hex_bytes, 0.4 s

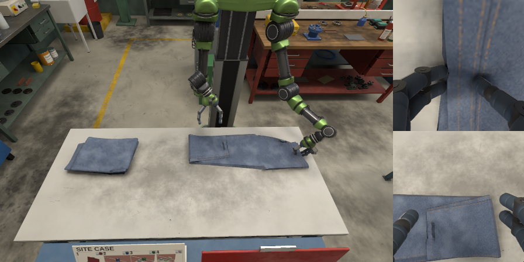R 86 812 760, 2 81 -59, -100 0 -3, 99, tips 0 -59 146, 12 57 147, -12 58 147. L 699 1095 740, -6 100 0, -100 -6 -2, 30, tips 0 25 145, 12 -22 147, -12 -22 147. Base. Camera 1114, 1 76 65, 100 -1 0

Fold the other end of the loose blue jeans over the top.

8027FC80380080080034D8008008008008008008008008008028337FF800800800CE280081A7FF800847804800843804800800800
